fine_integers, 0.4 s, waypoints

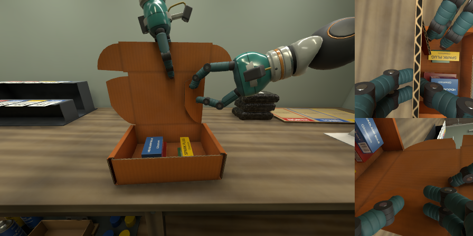R 507 -73 1002, 41 83 -38, 17 34 92, 22, tips 0 -20 145, 12 19 147, -12 18 147. L 544 0 1047, 2 -24 -97, -100 -1 -1, 0, tips 0 8 144, 12 -6 146, -12 -6 145. Base. Head -2 23. Camera 199 -4 1056, 92 -4 -38, -4 -100 0
50728,-7312,100208,5577,23558,15778,2172,0,-2020,14531,1152,1923,14666,-1152,1801,14673,54449,-3,104727,21047,-20965,2697,0,0,767,14381,1152,-607,14563,-1151,-578,14488,0,0,0,-413,3933

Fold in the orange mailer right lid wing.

51143,-7330,100114,5590,23564,15772,2416,0,-2067,14606,1152,1962,14625,-1151,2257,14782,54340,115,103025,21045,-20981,2410,0,0,-1404,13173,1151,1312,13622,-1152,1020,13739,2,-2,-1,-412,3927
